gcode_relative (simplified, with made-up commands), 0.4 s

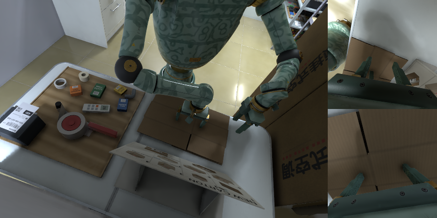R 408 -66 25, 0 -1 -100, -47 -88 1, 110. L 494 113 105, 7 -21 -98, 94 -30 13, 59. Base. Camera 771 -352 723, -53 21 -82, 20 97 12

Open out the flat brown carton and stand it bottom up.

T1 G91 G1 X10.0 Y25.4 Z0.8 A-0.3 B-0.1 C8.9 S110.0
